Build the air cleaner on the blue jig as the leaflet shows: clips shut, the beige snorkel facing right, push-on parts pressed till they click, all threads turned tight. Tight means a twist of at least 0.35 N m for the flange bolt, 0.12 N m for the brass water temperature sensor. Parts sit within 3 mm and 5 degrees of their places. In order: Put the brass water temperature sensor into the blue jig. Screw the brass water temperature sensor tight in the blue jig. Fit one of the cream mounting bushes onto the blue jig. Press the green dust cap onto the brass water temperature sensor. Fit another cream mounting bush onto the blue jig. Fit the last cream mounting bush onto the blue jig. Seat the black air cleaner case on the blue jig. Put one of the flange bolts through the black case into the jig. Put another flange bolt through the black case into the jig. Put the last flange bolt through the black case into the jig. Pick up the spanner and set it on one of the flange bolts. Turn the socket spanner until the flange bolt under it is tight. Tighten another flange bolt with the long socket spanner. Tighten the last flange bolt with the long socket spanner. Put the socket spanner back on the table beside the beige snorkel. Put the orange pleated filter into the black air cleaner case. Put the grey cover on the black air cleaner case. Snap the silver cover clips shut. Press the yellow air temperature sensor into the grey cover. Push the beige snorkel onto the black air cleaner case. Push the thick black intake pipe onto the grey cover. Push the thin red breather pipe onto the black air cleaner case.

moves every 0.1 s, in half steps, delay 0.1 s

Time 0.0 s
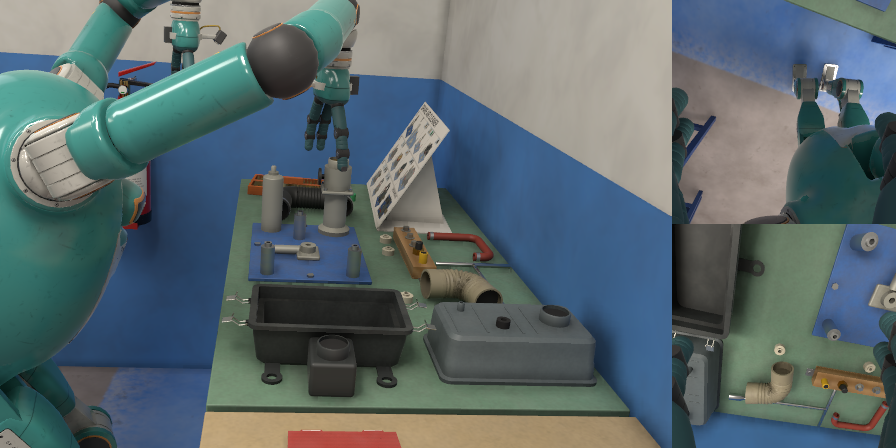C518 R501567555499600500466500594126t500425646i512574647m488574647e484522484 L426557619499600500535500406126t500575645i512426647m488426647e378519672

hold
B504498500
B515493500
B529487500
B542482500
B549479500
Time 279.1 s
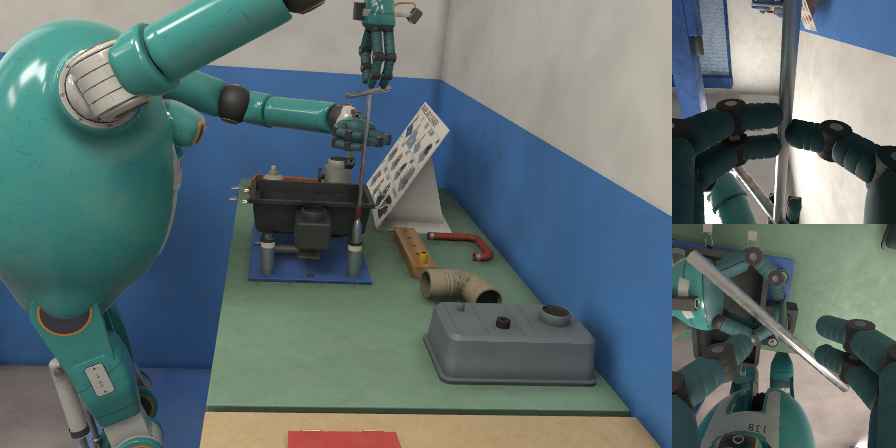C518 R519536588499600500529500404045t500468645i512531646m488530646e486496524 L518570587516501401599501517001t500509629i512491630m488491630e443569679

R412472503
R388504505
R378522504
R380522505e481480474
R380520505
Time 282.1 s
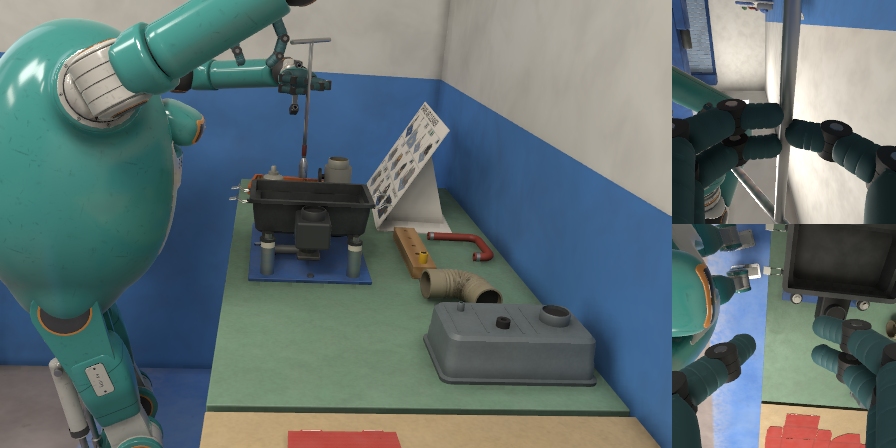C518 R466532600499600500597501524039t500471645i512528646m488528646e485494529 L488554638527501404596501527001t500510629i512491630m488492630e402559715

R552476590e475478576 L500548500
R552492593 L499514499
R557502595
R558506593
R554506589
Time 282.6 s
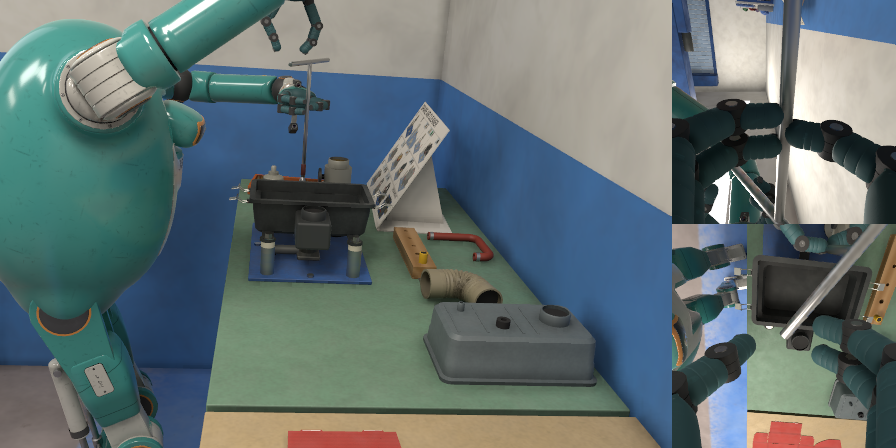C518 R479528622499600499597501524040t500471645i512528646m488528646e480492552 L488563638527500404596501527001t500510629i512492630m488492630e401565714

R546506582
R534504560
R516502529501500496500
hold
hold
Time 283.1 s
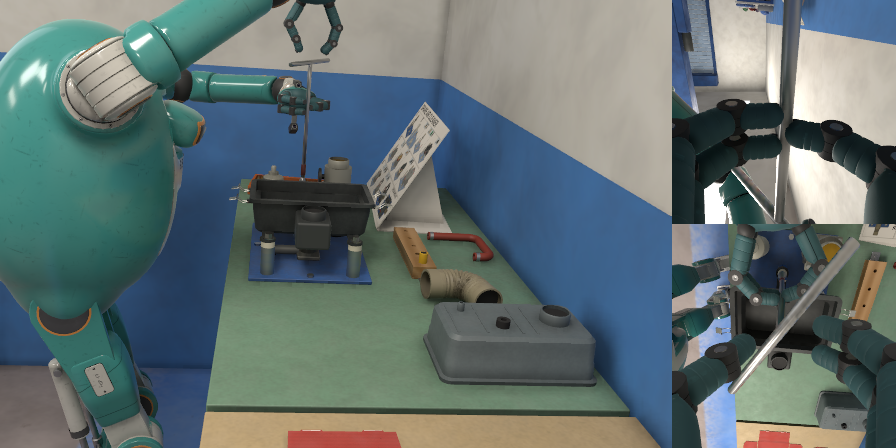C518 R490529640500600499597501524040t500471645i512528646m488528646e471497573 L488563638527500404596501527001t500510629i512492630m488492630e401565714

L500500500
hold
hold
L499502501499496499500
L497506503499494499500
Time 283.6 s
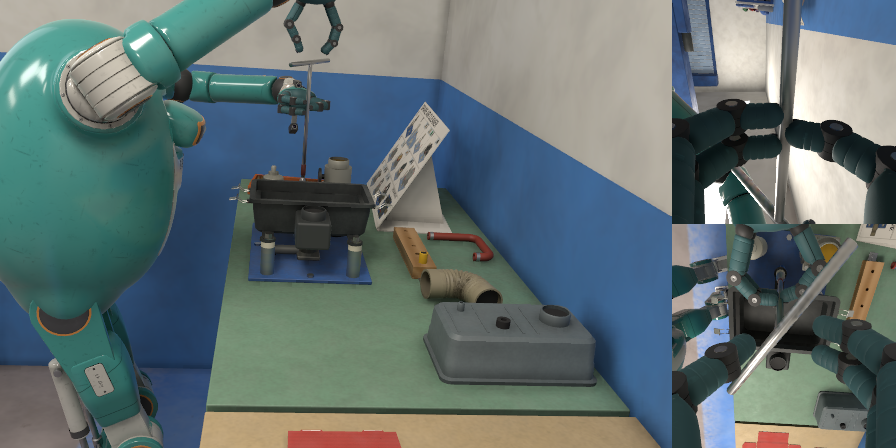C518 R490529640500600500597500524040t500471645i512528646m488528646e471496573 L488563638527500404596501527001t500510629i512492630m488492630e401565714

L496508504499494499500
L497506503500494497500
L499506501
L499506499
L499506499
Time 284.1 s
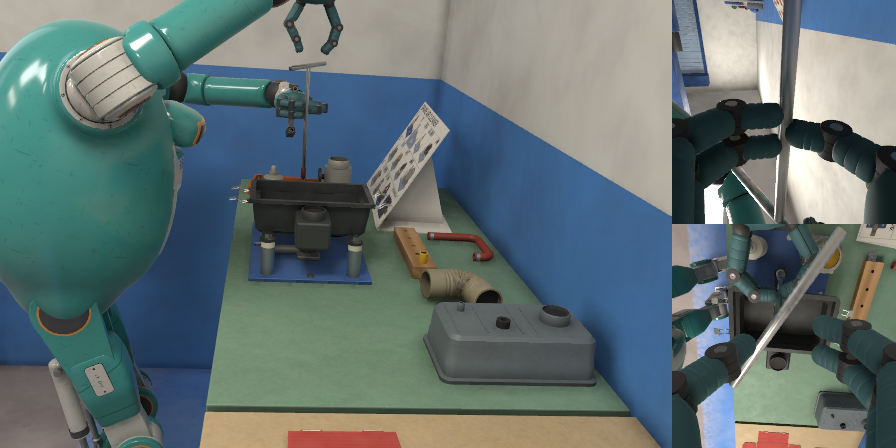C518 R490529640500600500597500524040t500471645i512528646m488528646e471496573 L488565639532499405595500532001t500510629i512492630m488492630e398567715

L500508500
L500508500
L500510500
L500500500
hold
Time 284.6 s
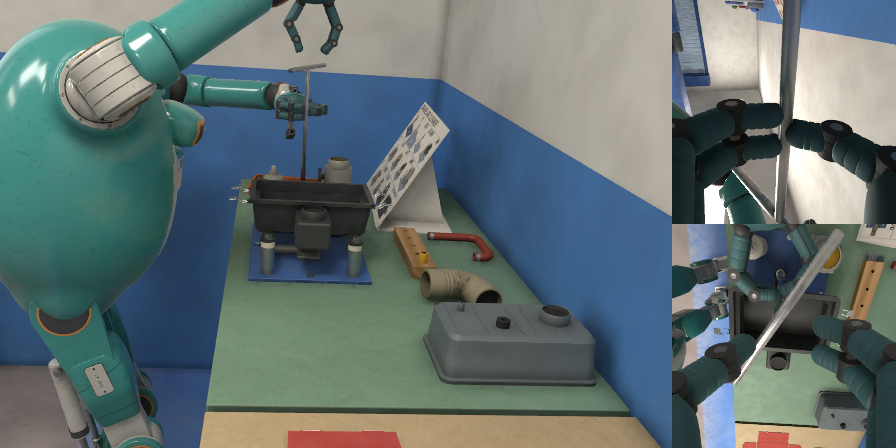C518 R490529640500600500597500524040t500471645i512528646m488528646e471496573 L487566638531499405595499531001t500510629i512492630m488492630e398568714

Lt500480485i500519486
hold
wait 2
L500498500
L500496500
L499494499
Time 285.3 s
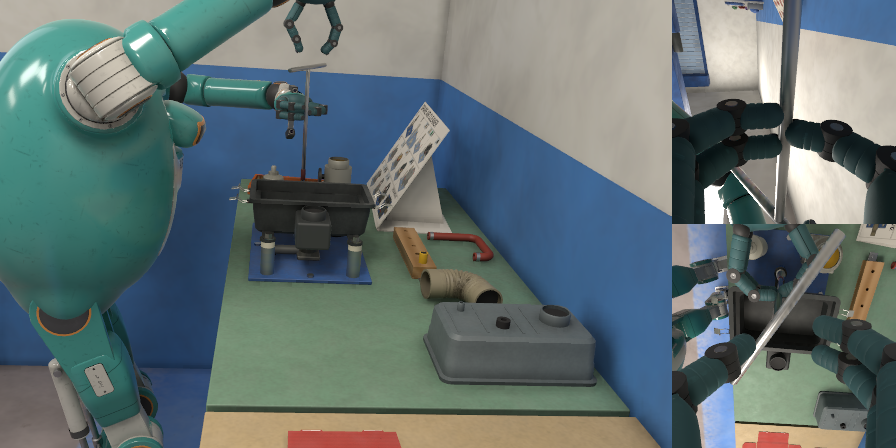C518 R490529640500600500597500524040t500471645i512528646m488528646e471496573 L488566638532499405595500532001t500510629i512492630m488492630e398568714

hold
L499498499
L499502499
L499506499
L500508500
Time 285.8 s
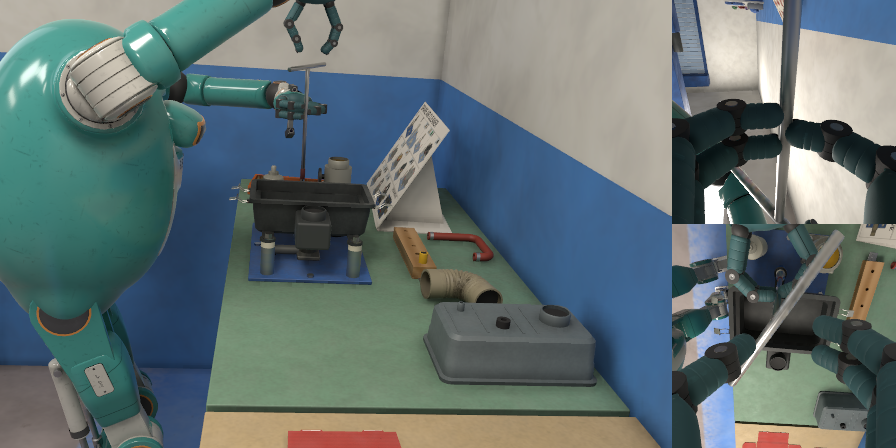C518 R490529640500600500597500524040t500471645i512528646m488528646e471496573 L487566638532499405595500532001t500510629i512492630m488492630e397567715

L500508500
L500506500
L500506500
L500508500
L500506500
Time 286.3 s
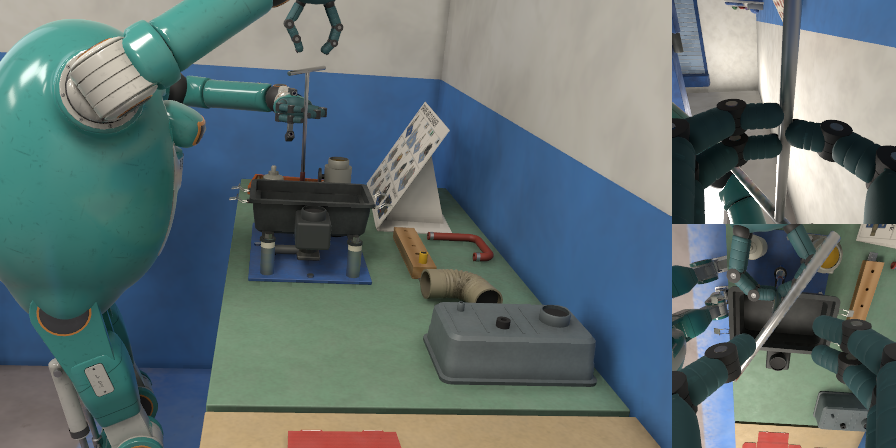C518 R490529640500600500597500524040t500471645i512528646m488528646e471496573 L487568638531499405595500531001t500510629i512492630m488492630e397569714

L500504500
hold
L500500500
hold
hold
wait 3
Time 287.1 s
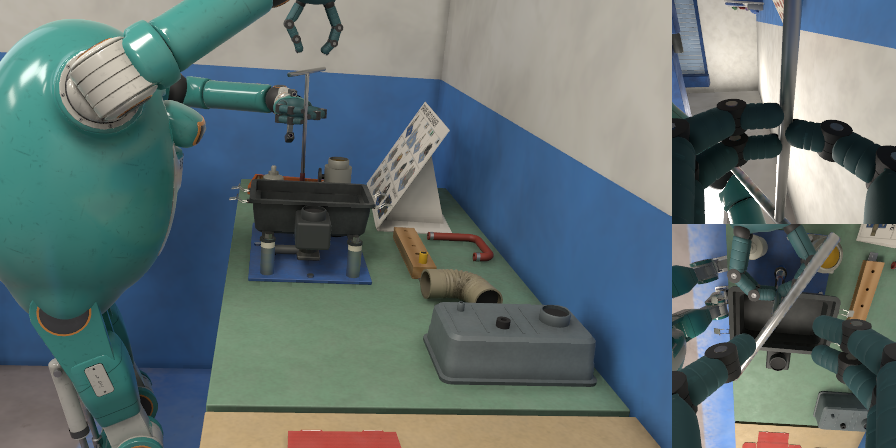C518 R490529640500600500597500524040t500471645i512528646m488528646e471496573 L487568638531499405595500531001t500510629i512492630m488492630e397569714

R501506501500540500500
R503514503500580500500
R503518503501594499500
R503518503501596499500
R503516503501594499500
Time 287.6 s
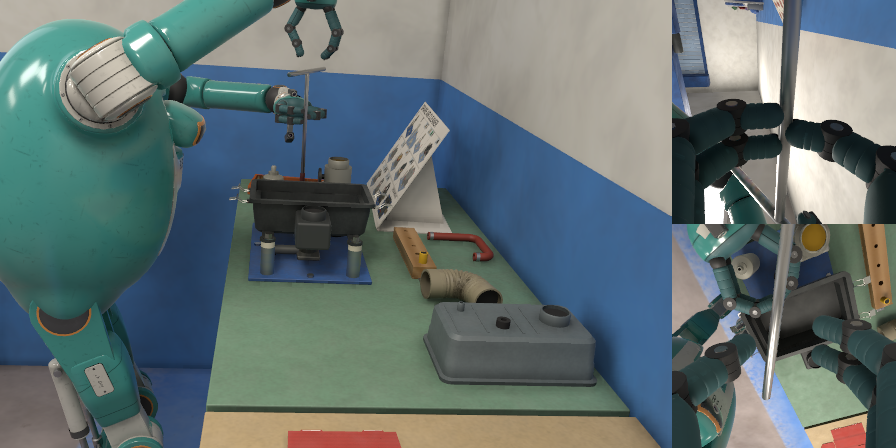C518 R490532640501600500595499468040t500471645i512528646m488528646e472497572 L487568638531499405595500531001t500510629i512492630m488492630e397569714

R503518503500586500500
R503524503501554501500
R501530501
R501530499500502500500
R501528499
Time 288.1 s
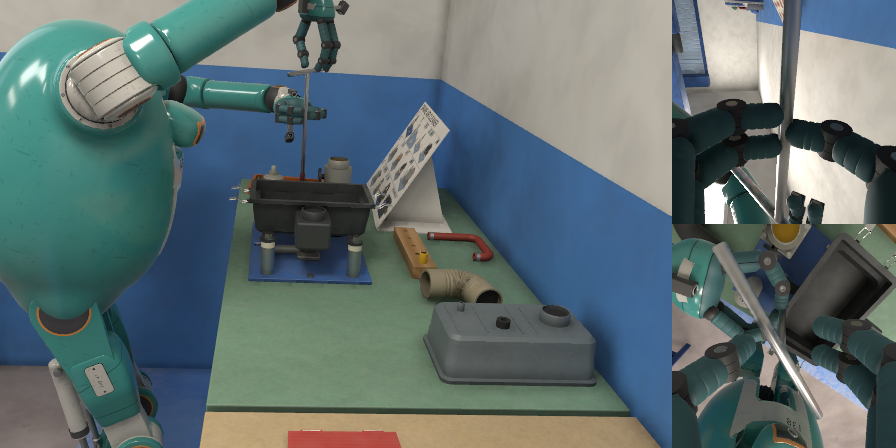C518 R491539641500600500568500427040t500471645i512528646m488528646e473498571 L487568638531499405595500531001t500510629i512492630m488492630e397569714

R500518500
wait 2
Lt500485490i500515490m500514491
Lt500494497i500506497m500505497
Lt500501500i500499500m500499500
Lt500502500i500498500m500498500
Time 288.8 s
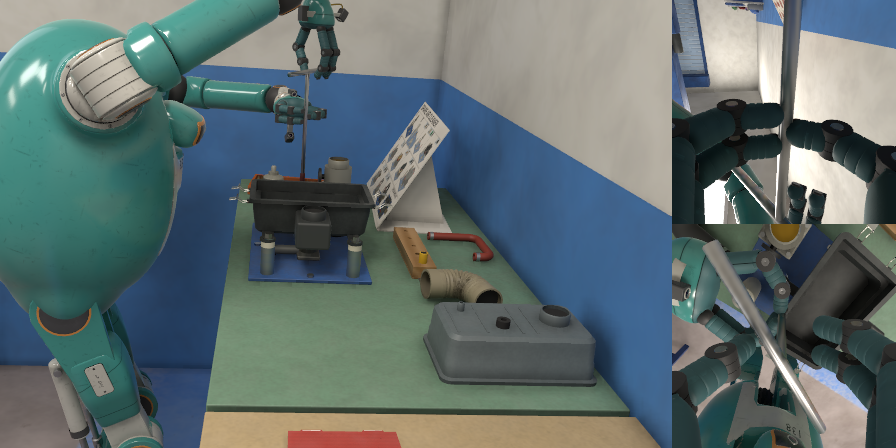C518 R491542641500600500568500427040t500471645i512528646m488528646e475499570 L487568638531499405595500531002t500510630i512491630m488492630e397569714

Lt500503499i500497500m500497500
Lt500504499i500495500m500496500
Lt500506500i500494500m500493500
Li500495500
hold
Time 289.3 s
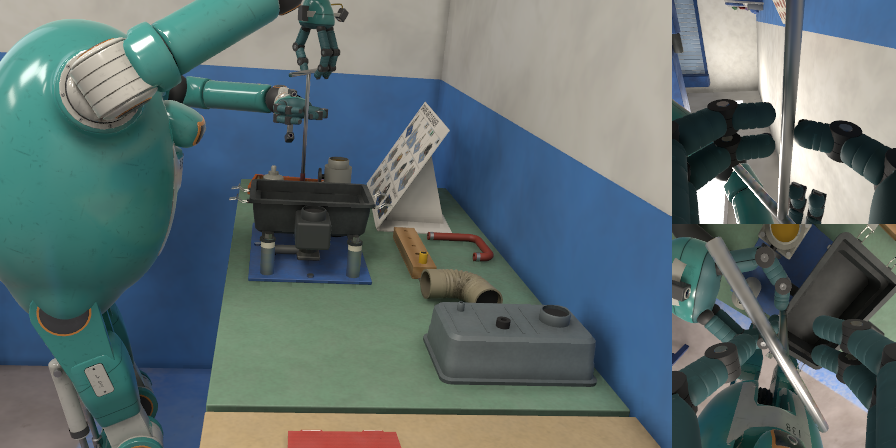C518 R491542641500600500568500427040t500471645i512528646m488528646e475499570 L487568638531499405595500531013t500516629i512486630m488486630e397569714

hold
hold
Li500499500
hold
hold
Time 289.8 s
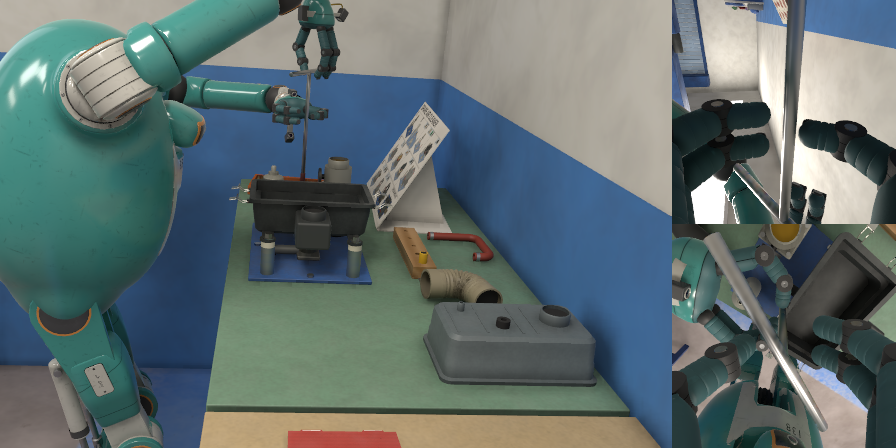C518 R491542641500600500568500427040t500471645i512528646m488528646e475499570 L487568638531499405595500531018t500518629i512483630m488483630e397569714

hold
hold
hold
R501500499501548499500
R503500497501596499500
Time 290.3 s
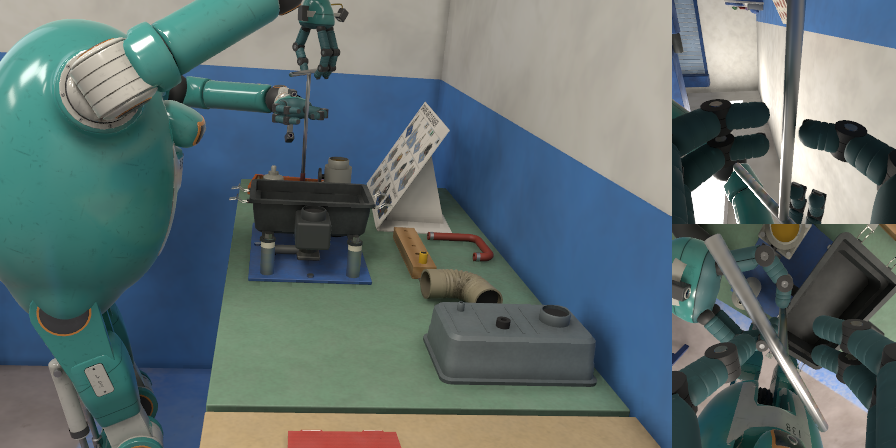C518 R491542641500600500565500424040t500471645i512528646m488528646e475499570 L487568638531499405595500531018t500518629i512483630m488483630e397569714

R503500494500614500500e490480493
R501500493500614500500
R500500494501614499500
R498500496501616499500
R497500494501616499500
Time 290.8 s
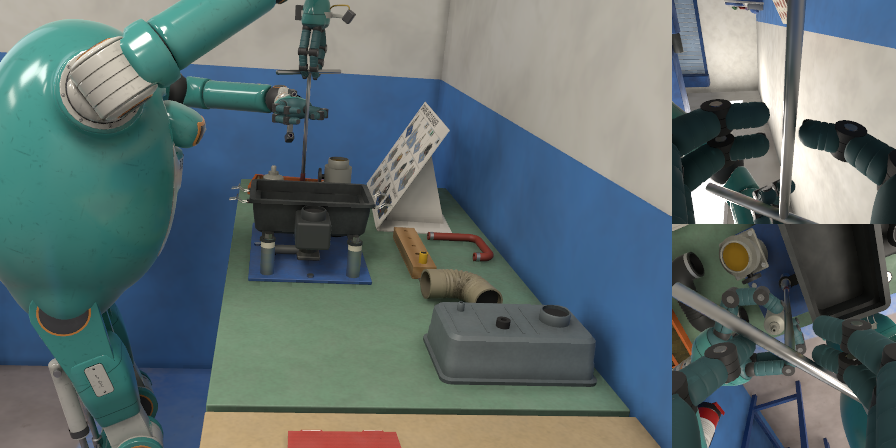C518 R491542639500600500465500406040t500471645i512528646m488528646e473495568 L487568638532499405595500532018t500518629i512483630m488483630e397569714

R497500494501616499500
R496500496503616500500t500500501
R494498497501600501500
R499490501500520500500
R503484503499430501500
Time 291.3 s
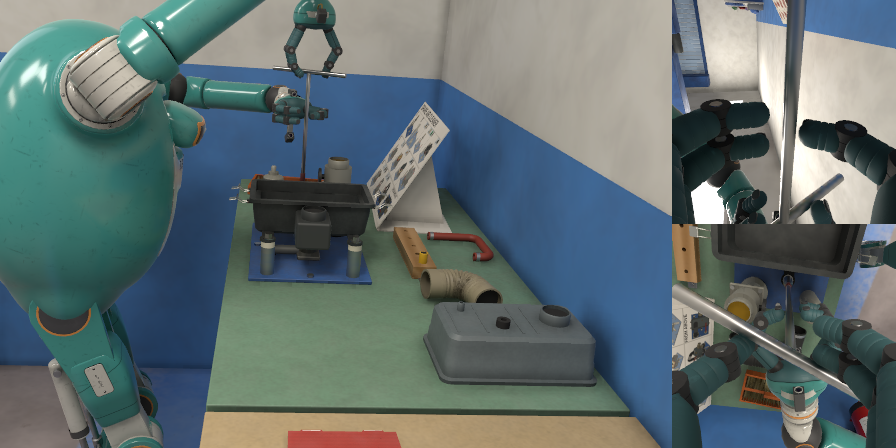C518 R490542638500600500404500472040t500470646i512528646m488528647e471490567 L487568638531499405595500531018t500518629i512483630m488483630e397569714

R504480504499388501500e502510510
R504480504499382501500
R503480506500380500500
R503484506500382500500
R500490506499382499500
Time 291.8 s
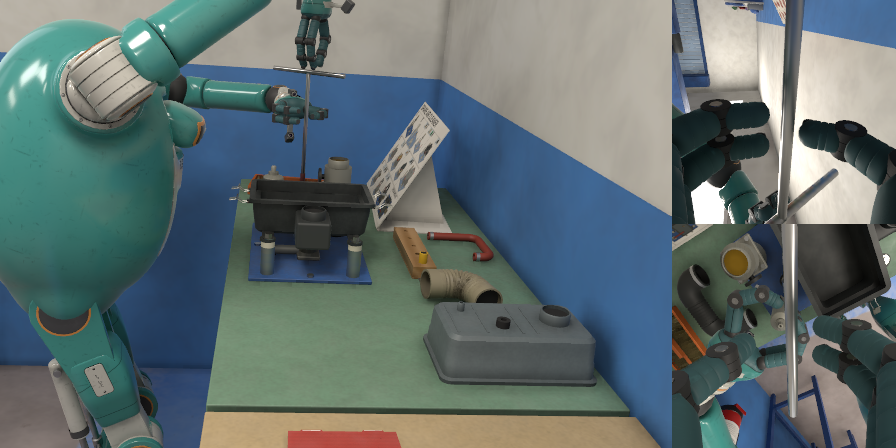C518 R491536639500600500472500404040t500471646i512528646m488528647e471493569 L487568638531499405595500531018t500518629i512483630m488483630e397569714

R499496507497380500500
R497500506499382501500
R496502504499382501500
R496500504500380500500
R494500503500380500500
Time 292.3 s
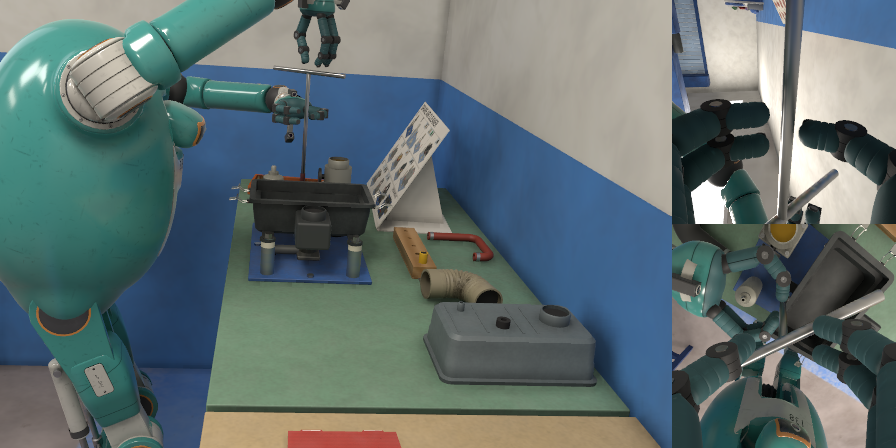C518 R491535641500600499574499433040t500471646i512528646m488528647e472497572 L487568638531499405595500531018t500518629i512483630m488483630e397569714

R496502502499382501500e501504501
R494502500499382501500
R494504500500382500500
R496512499500390500500
R496528499499432501500
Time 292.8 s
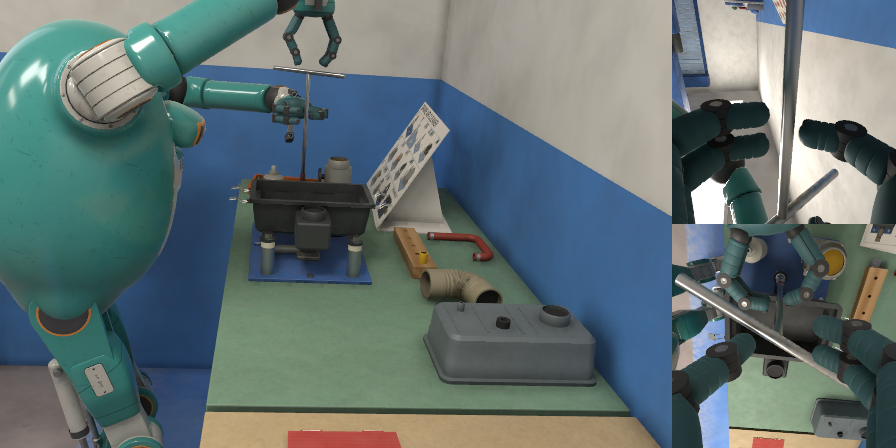C518 R489536641500600500593500536040t500471646i512528646m488528647e474499572 L487568638532499405595500532018t500518629i512483630m488483630e397569714

R499538499500474500500
R500526500
hold
hold
R500500500
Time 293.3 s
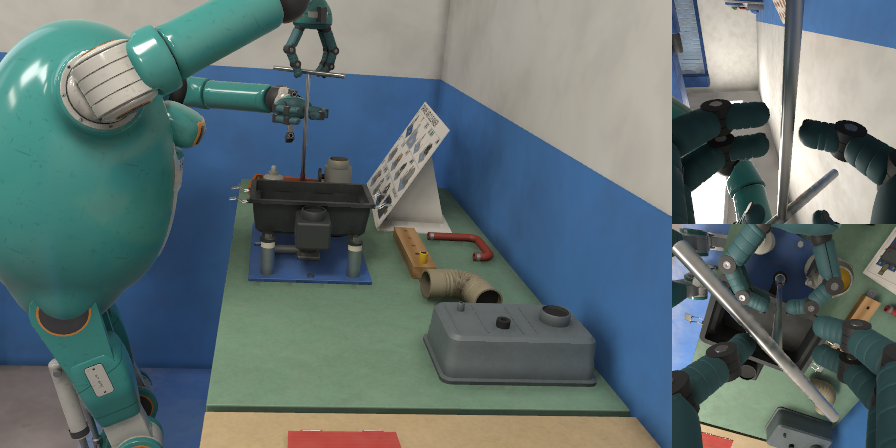C518 R489542641500600500584500555040t500471646i512528646m488528647e477502570 L487568638531499405595500531018t500518629i512483630m488483630e397569714

R500500500500508500500
R504500501500550500500
R506500503500594500500
R504500501500614500500t500500499
R506500500501620499500
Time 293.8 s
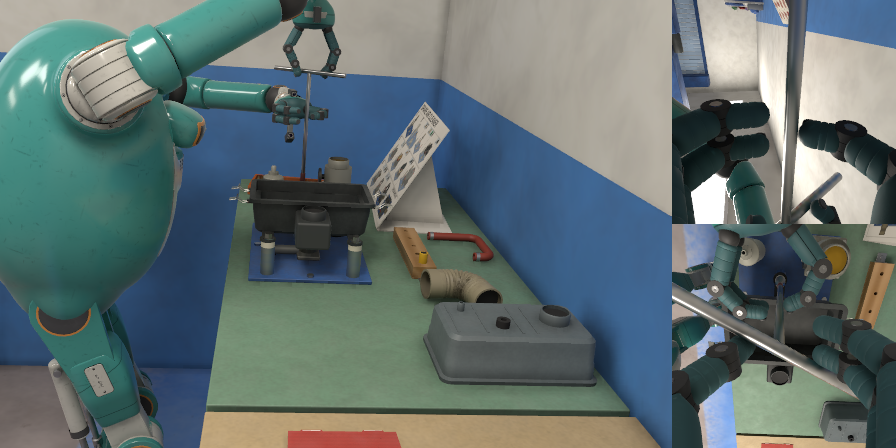C518 R490542641500600500599500511040t500471646i512528646m488528647e476502570 L487568638531499405595500531018t500518629i512483630m488483630e397569714

R507500498501622499500
R506500497501620499500e491484495
R504500496501618499500t500501500
R503498494501620499500
R503502494501620501500 Lt500499500
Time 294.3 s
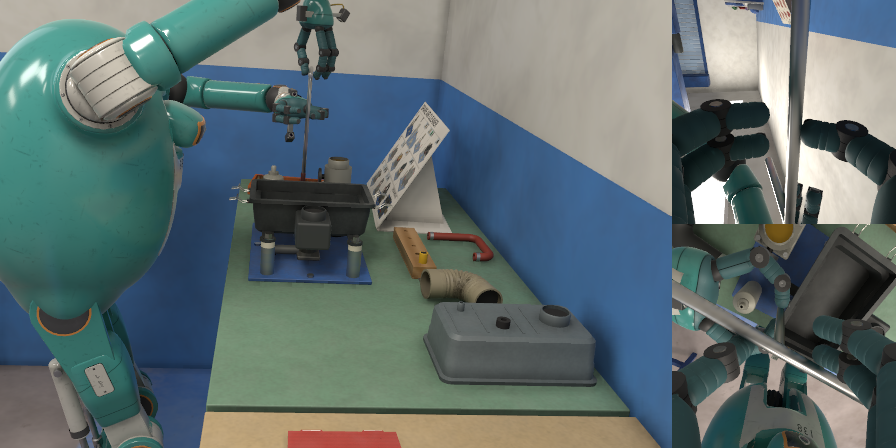C518 R491542641501600499561499421041t500470645i512528646m488528647e475498570 L487568638531499405595499531019t500519630i512483630m488483630e397569714

R503500494503620500500
R500500494501618499500t500501500
R498500493500620500500e489478495
R497500494500620500500
R496500496501618499500
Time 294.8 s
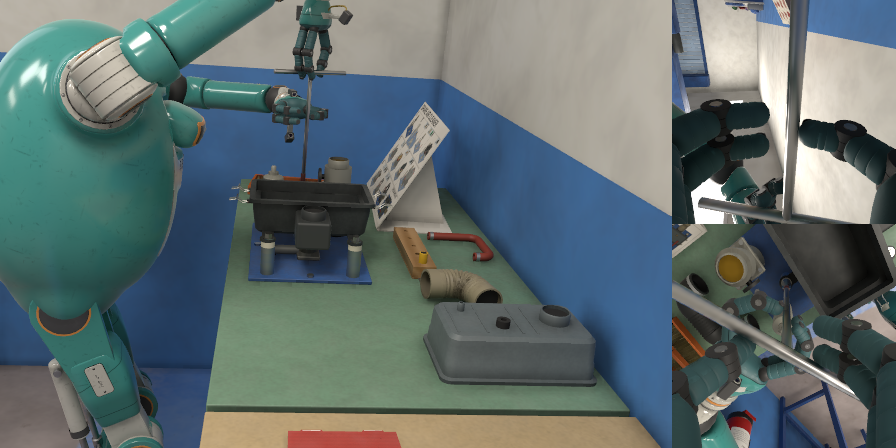C518 R491542639500600500455500411040t500471645i512528646m488528647e473494568 L487568638531499405595500531018t500518630i512483630m488483630e397569714

R494498497501618499500
R496498499500604500500
R500492500500520500500m500499500
R504484501500432500500
R506480503499390501500
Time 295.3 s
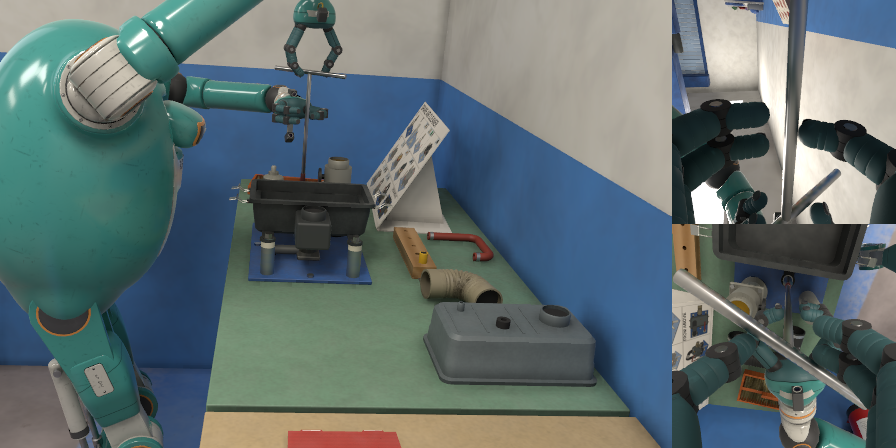C518 R490541638500600499404500471040t500471645i512528646m488528647e470490567 L487568638531499405595500531018t500518630i512483630m488483630e397569714

R504480504499382501500
R503480506499380501500e498510511
R500482506500380500500
R500490506500382500500
R500498506497380500500
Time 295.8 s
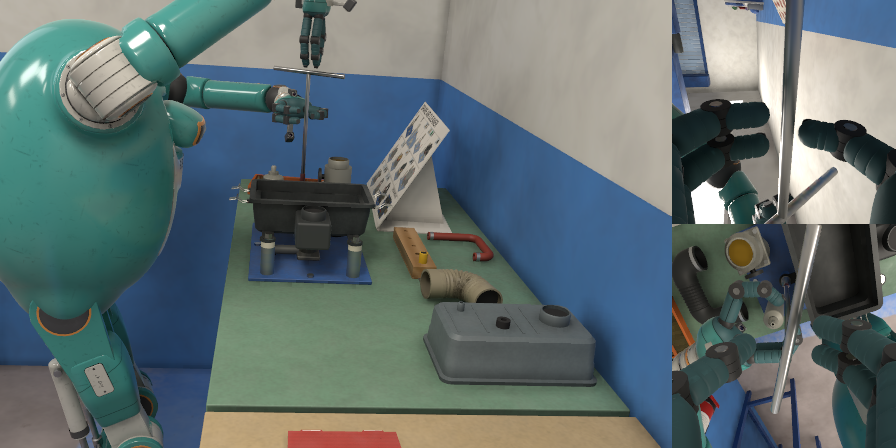C518 R491536640500600500492500400039t500471645i512528646m488528647e471493570 L487568638531499405595500531018t500518630i512483630m488483630e397569714

R499500507497382500500
R497500506500382500500
R496502504500380500500
R494500503499380501500
R493500502499382501500
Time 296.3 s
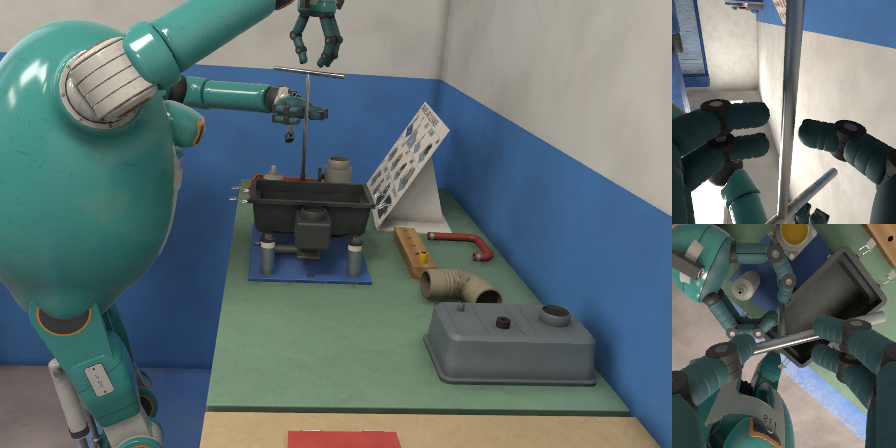C518 R491536641500600500586499449039t500471645i512528646m488528647e473497572 L487568638531499405595500531018t500518630i512483630m488483630e397569714

R494502500499382501500
R496506499500382500500
R496514499500388500500e511508494
R499526499500432500500e511508491
R497536500499476501500e514514491
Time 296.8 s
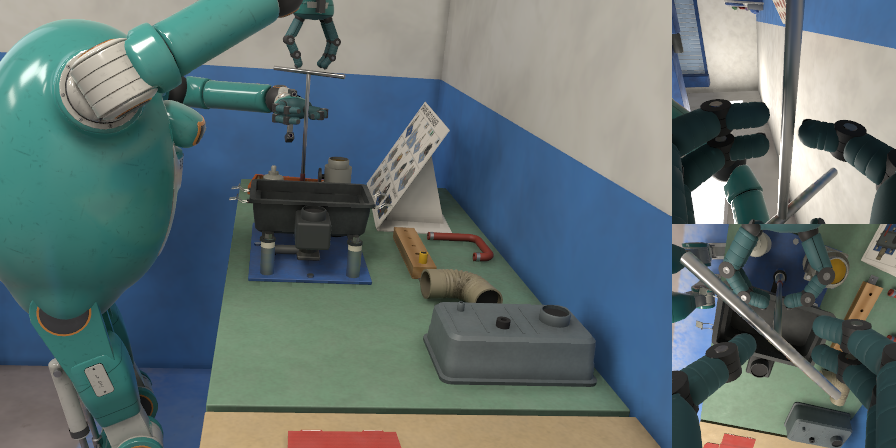C518 R489537641501600500590500543039t500471645i512528646m488528647e475500571 L487568638531499405595500531018t500518630i512483630m488483630e397569714

R499528499
hold
R500496500 L500496500499500499500
hold
R500500500500508500500
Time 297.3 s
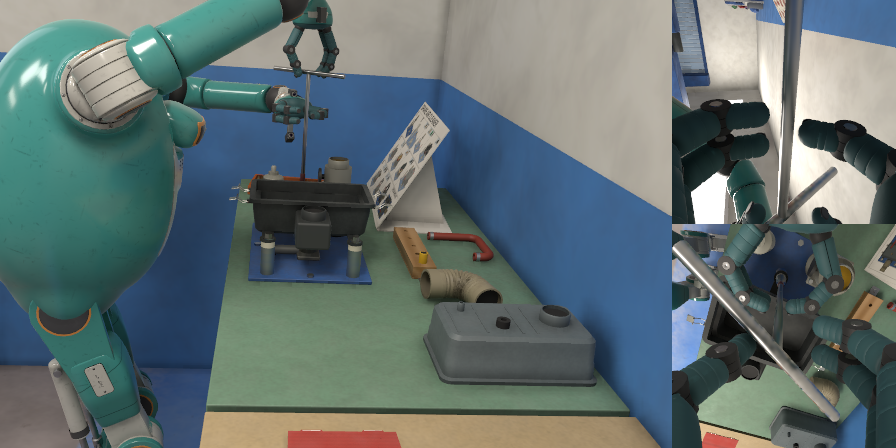C518 R489542641500600499585500552039t500471645i512528646m488528647e477502570 L487568638532499405595499532018t500518630i512483630m488483630e397569714

R503500503501550499500
R506500503501596499500
R507500501501614499500
R506500500501618499500
R506500497503620500500t500499500
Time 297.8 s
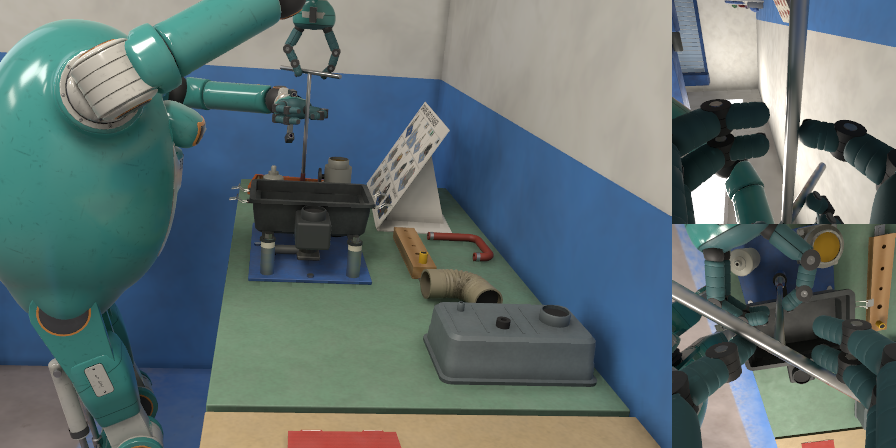C518 R490542641501600500599499486039t500471645i512528646m488528647e476501570 L487568638532499405595500532018t500518630i512483630m488483630e397569714

R506500497503620500500
R506500497500618500500
R504500496500620500500e489482498
R503500494501622499500t500501500 Lt500499499
R501498493501620499500
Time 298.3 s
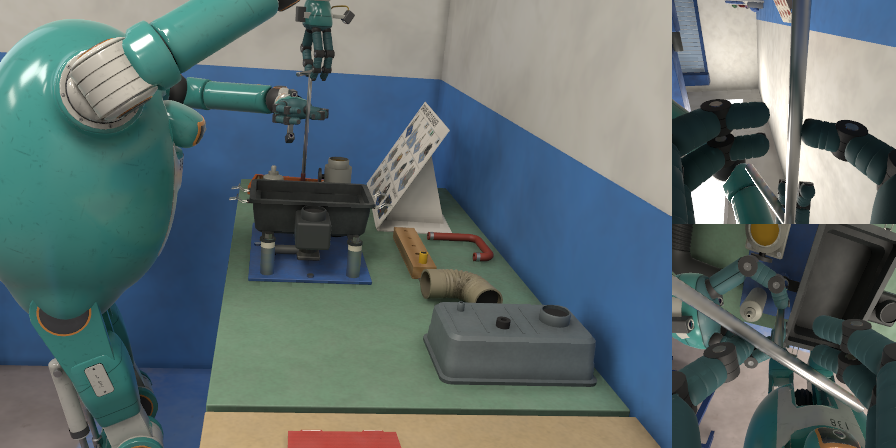C518 R491542640500600500529499404041t500470646i512528646m488528647e474498569 L487568638531499405595500531019t500519630i512483630m488483630e397569714

R500502494500618500500
R498500496500618500500t500501500
R497500494501620499500
R496500493501620499500t500501500
R496498496501620499500e483476495
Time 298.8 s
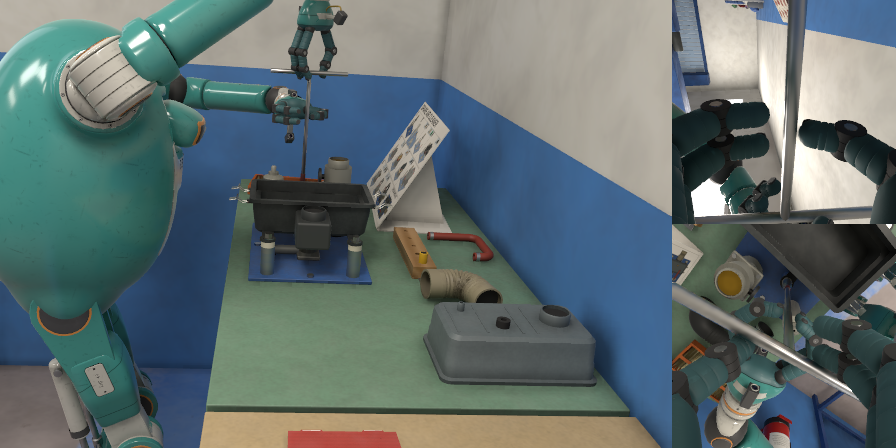C518 R491543639500600499435500424040t500471646i512528646m488528647e472493567 L487568638531499405595500531018t500518629i512483630m488483630e397569714

R496498499500604500500
R499492501500520500500
R501482501500432500500
R504480501499388501500
R504480504499382501500
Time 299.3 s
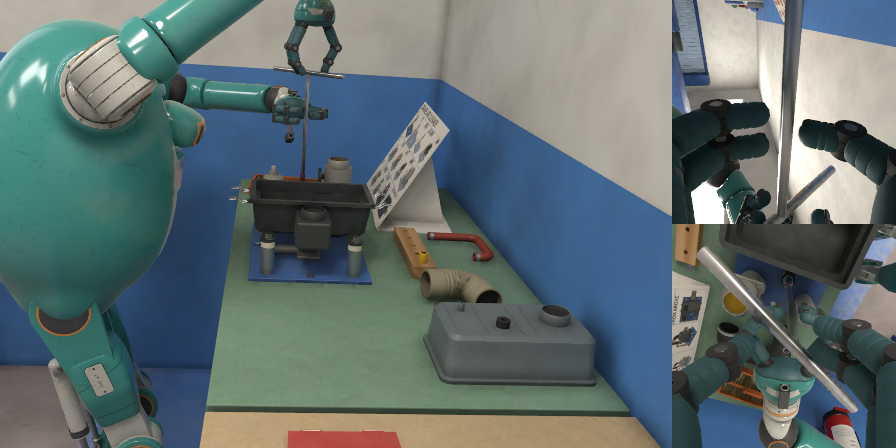C518 R491540638501600500416500446040t500471646i512528646m488528647e470490567 L487568638532499405595500532018t500518629i512483630m488483630e397569714

R503482506499382501500
R503482506500382500500
R502490507500380500500e499510510
R499498507499380501500e498510511
R497500506497382500500
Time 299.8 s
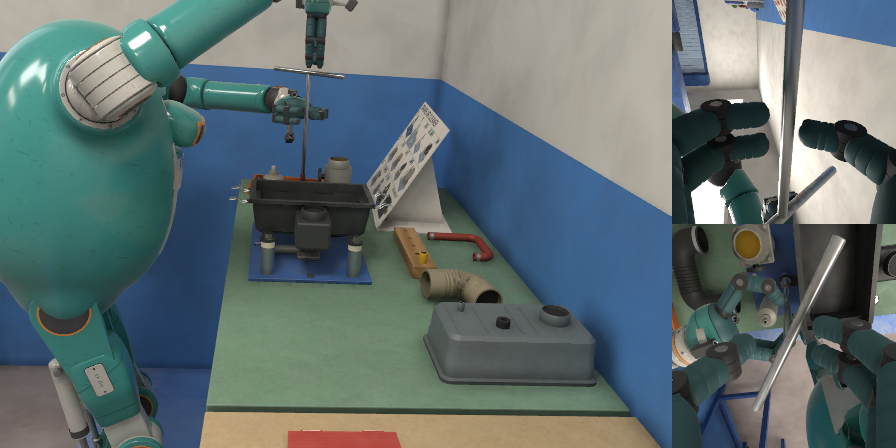C518 R491536640500600500511500401040t500471646i512528646m488528647e472494570 L487568638531499405595499531018t500518629i512483630m488483630e397569714

R497504506499382501500
R496498504500382500500
R494500503500380500500
R494500503499380501500
R496502502499382501500
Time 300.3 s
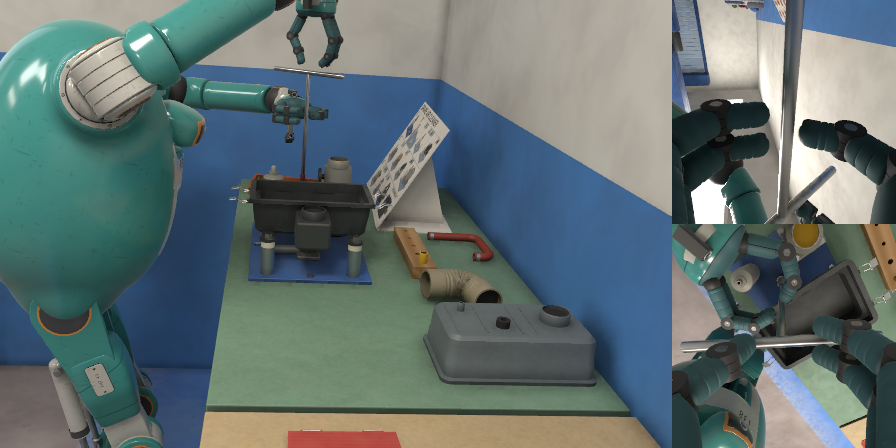C518 R490536641500600500594500467040t500471646i512528646m488528647e473498572 L487568638531499405595500531018t500518629i512483630m488483630e397569714

R494506500500382500500
R494514497500390500500
R497526497500430500500
R500536500
R500526500
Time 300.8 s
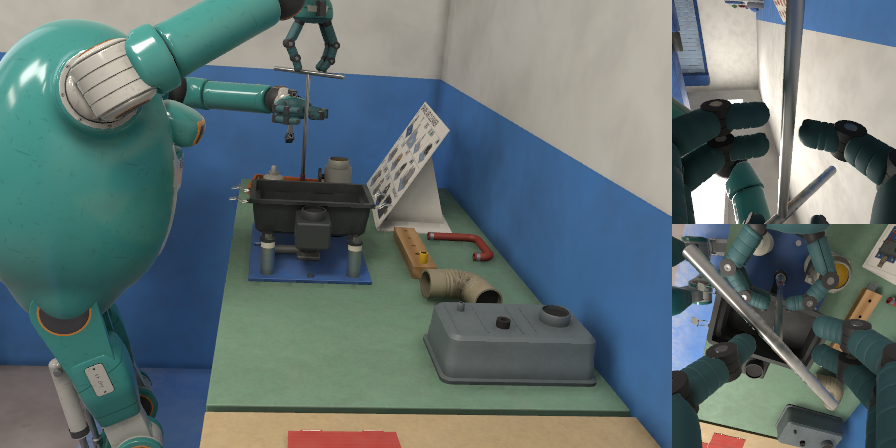C518 R489540641500600500587500550040t500471646i512528646m488528647e476501571 L487568638531499405595500532018t500518629i512483630m488483630e397569714

R500508500500500500500
R500500500
hold
R500500500500508500500
R501500501500550500500
R504500501500594500500e490486502
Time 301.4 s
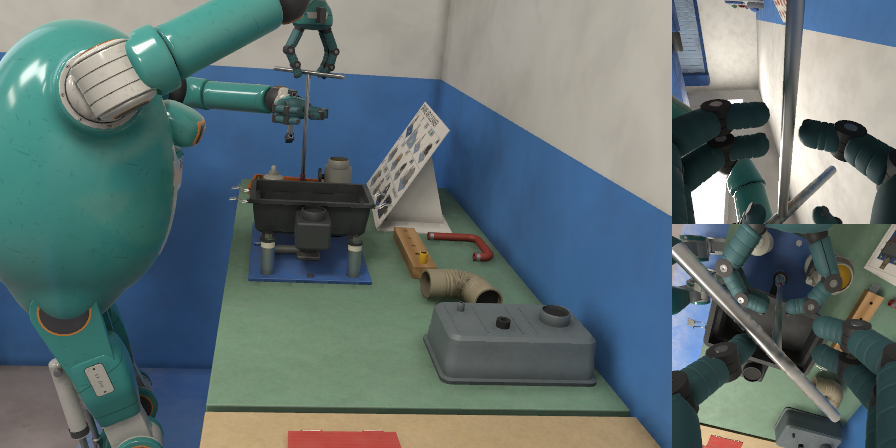C518 R489542641500600500588500548040t500471646i512528646m488528647e477503570 L487568638532499405595500532018t500518629i512483630m488483630e397569714

R507500501500616500500
R507500498501620499500
R506502500501620499500
R506500497501618499500
R504498496501618499500
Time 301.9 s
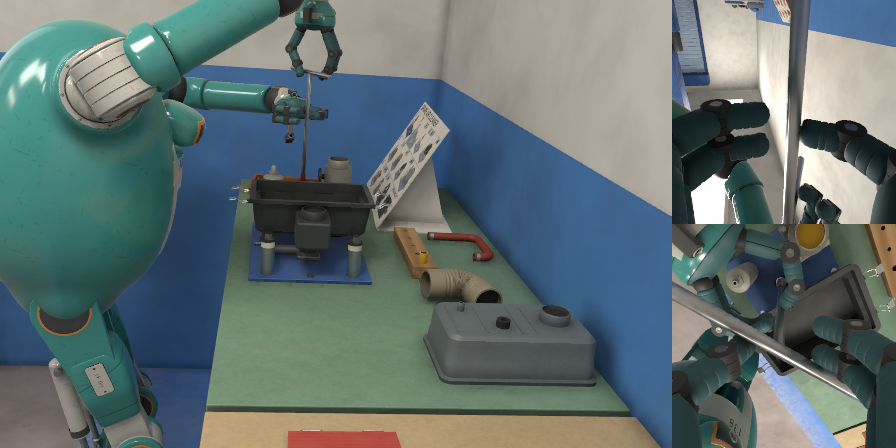C518 R491543641500600500587500451040t500471646i512528646m488528647e475500570 L487568638532499405595500532018t500518629i512483630m488483630e397569714

R503498494501622499500
R503500494503622500500e494480492 Lt500499500
R503500494501620501500
R500500494500618500500
R497500494501618499500
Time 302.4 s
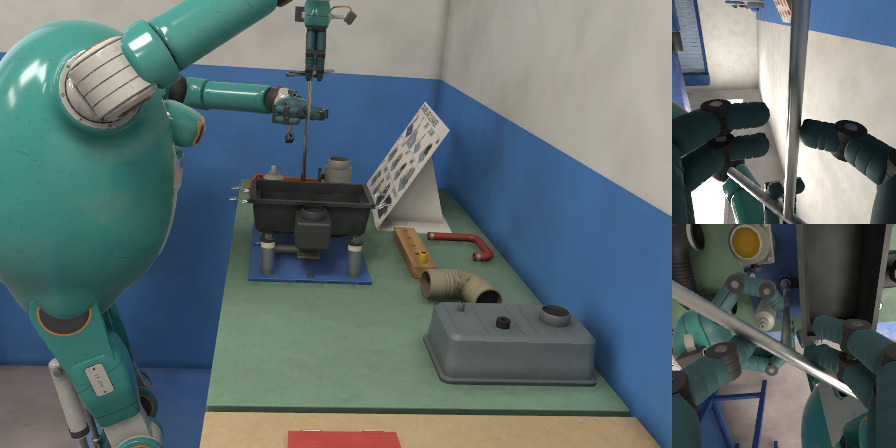C518 R491543640500600500504500400040t500471646i512528646m488528647e474496568 L487568638531499405595500531018t500518630i512483630m488483630e397569714

R497500494501618499500
R497500494500620500500e484478496
R494500497500622500500
R494498500501602499500
R499490499500520500500t500500499
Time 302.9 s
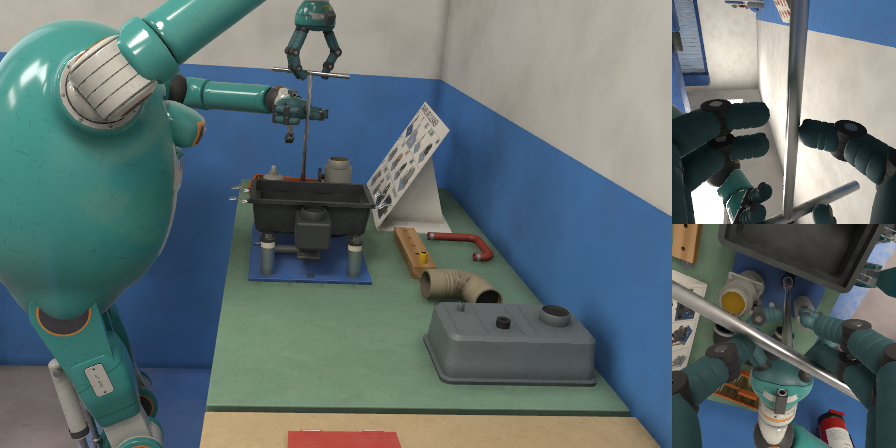C518 R490543638500600499407500463040t500471646i512528646m488528647e470490567 L487568638532499405595500532018t500518630i512483630m488483630e397569714

R503482500500432500500
R506482503499390501500
R506480505499382501500t500500501
R503482506499380501500t500500501
R503482506500380500500
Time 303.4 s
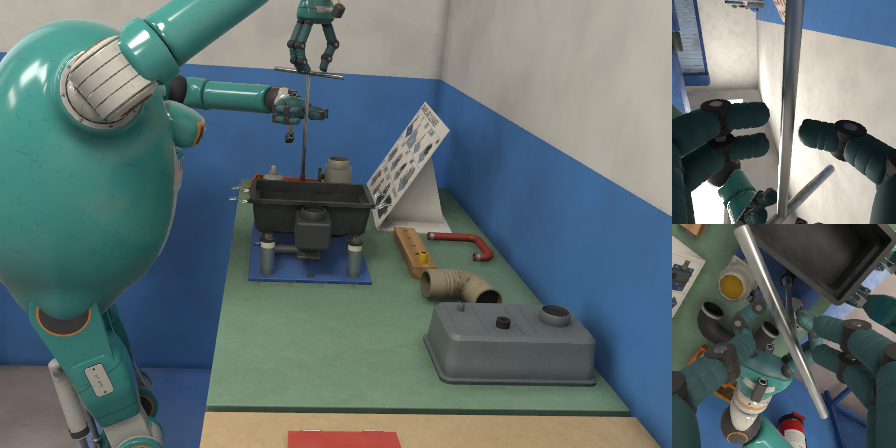C518 R491539639500600500436500423040t500471645i512528646m488528647e471492568 L487568638532499405595500532018t500518630i512483630m488483630e397569714

R503490506500380500500e499508510
R500498506499382501500
R497500506499382499500
R497502506500380500500
R496500504499380501500
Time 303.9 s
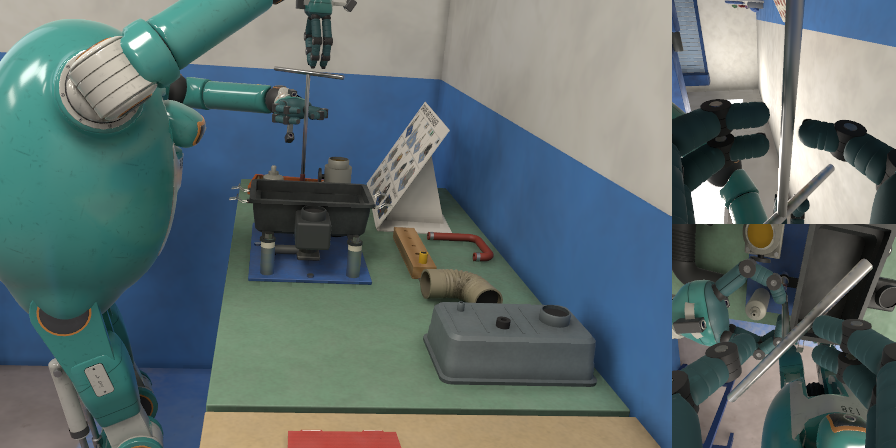C518 R491536640500600500541500409040t500471646i512528646m488528647e472495571 L487568638531499405595500531018t500518630i512483630m488483630e397569714

R496500504499380501500
R494500503500382500500
R493500502500382500500
R493506499499380499500
R496514499497390500500
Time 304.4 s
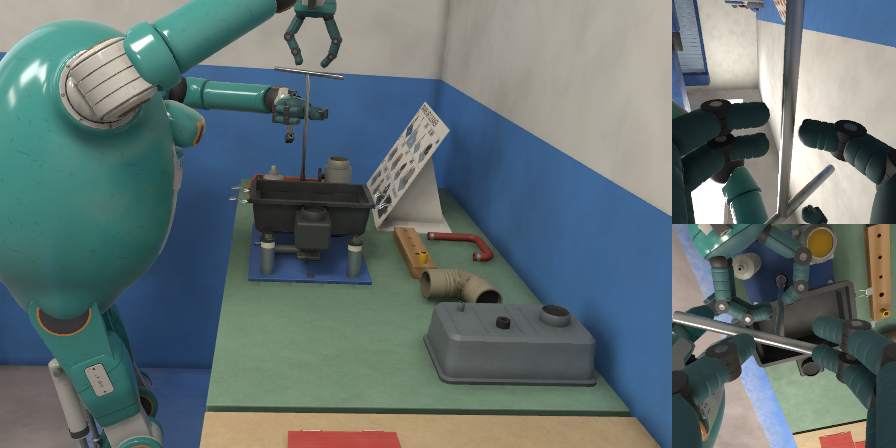C518 R490536641500600500600500497040t500471646i512528646m488528647e473499572 L487568638531499405595500532018t500518630i512483630m488483630e397569714

R499528499499432501500
R497536500501474501500
R500526500
hold
hold
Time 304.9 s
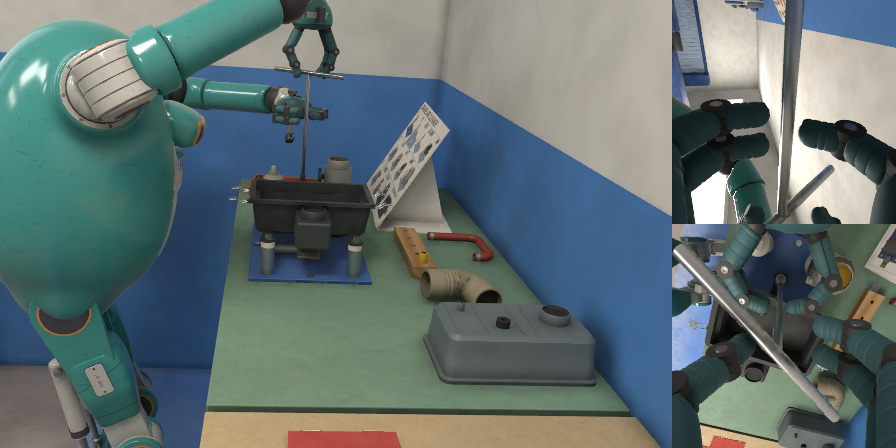C518 R489542641500600500588500548040t500471646i512528646m488528647e477503570 L487568638532499405595500532018t500518630i512483630m488483630e397569714

hold
R503500500500550500500e493488502
R506500500500600500500
R506500500500618500500
R506502500501620499500
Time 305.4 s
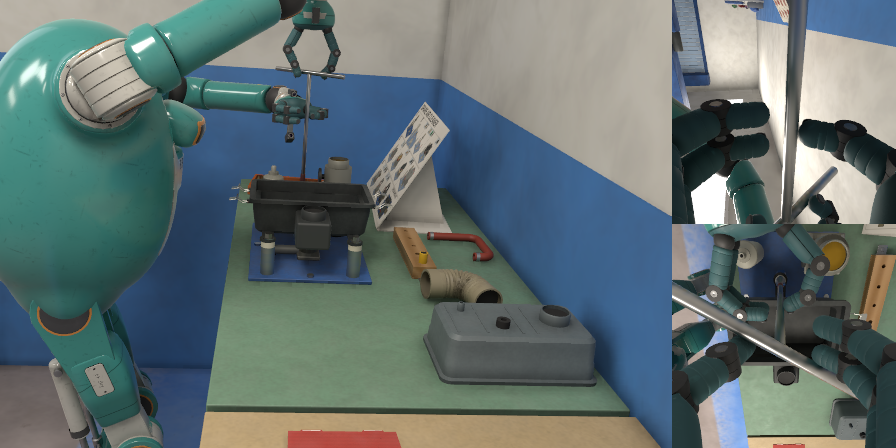C518 R490543641500600500600500502040t500471646i512528646m488528647e476501570 L487568638531499405595500531018t500518630i512483630m488483630e397569714

R507500498501618499500
R506498497501620499500
R506498497501620499500
R503500494501620499500e493482493 Lt500499499
R503500494500618500500t500501499
